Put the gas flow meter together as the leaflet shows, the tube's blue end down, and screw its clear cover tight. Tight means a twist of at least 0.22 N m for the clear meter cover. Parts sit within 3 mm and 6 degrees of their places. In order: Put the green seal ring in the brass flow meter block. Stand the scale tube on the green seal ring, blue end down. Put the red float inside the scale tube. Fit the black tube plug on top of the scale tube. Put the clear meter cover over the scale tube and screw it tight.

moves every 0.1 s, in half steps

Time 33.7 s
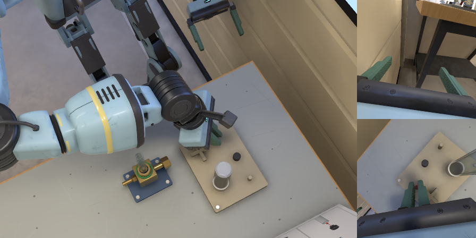C568 R513725329542591495486501401009e419660307 L521763415536530412407503463110e466707520

R482452489500510500500
R468438481500516500500
R455430474500520500500e454458493
R446426470500524500500e448454495
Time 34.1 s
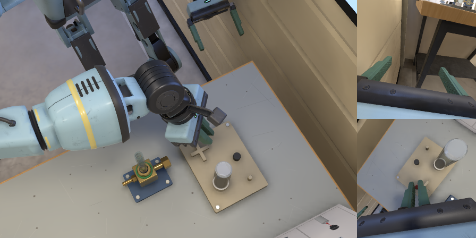C568 R507713325541591491476501403009e412653306 L521763415536530412407503463110e466707520

R440426466500528500500e441460495
R437428463502530500500e440462499
R436430461501530502500
R436428461500530502500
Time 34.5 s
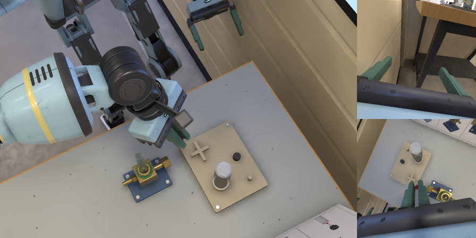C568 R494697318538591483456502410009e399644306 L521763414536529412407503463110e466707520

R435438463500528502500
R440444466500524500500
R446456470500518500500
R455474474500514500500
